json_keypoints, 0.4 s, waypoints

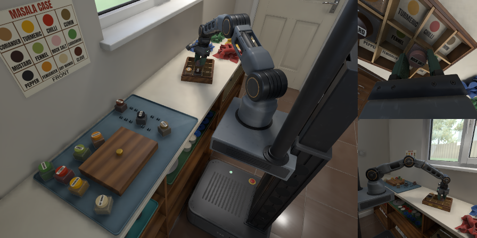R 496 -405 64, 6 11 -99, 89 -45 0, 43. Base. Camera 46 734 703, 33 -64 -69, -88 -48 2
{"arm": {"points": [489.2, -418.8, 183.0, 468.2, -391.4, 63.8, 524.7, -419.6, 64.1]}, "base": [0.0, 0.0, 0.000]}

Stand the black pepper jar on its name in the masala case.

{"arm": {"points": [489.6, -414.4, 206.3, 468.6, -387.0, 87.1, 525.1, -415.2, 87.4]}}
